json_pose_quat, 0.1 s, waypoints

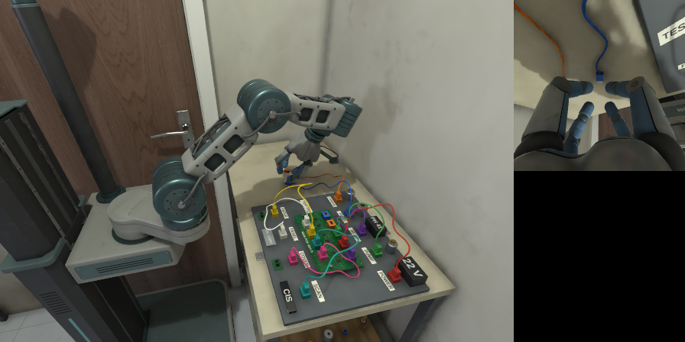R 527 117 57, -37 29 -88, -93 -17 33, 36, tips 0 -28 158, 27 0 157, 0 27 158, -28 0 158. Base. Camera 295 -598 562, 14 82 -56, 98 -20 -5
{"arm": {"position": [0.527, 0.117, 0.057], "rotation": [0.014, 0.725, -0.644, -0.242], "gripper": 0.036, "thumb": [0.000, -0.028, 0.158], "index": [0.027, 0.000, 0.157], "middle": [0.000, 0.027, 0.158], "ring": [-0.028, 0.000, 0.158]}, "base": [0.000, 0.000, 0.000]}

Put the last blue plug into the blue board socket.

{"arm": {"position": [0.526, 0.118, 0.041], "rotation": [0.017, 0.714, -0.638, -0.290]}}
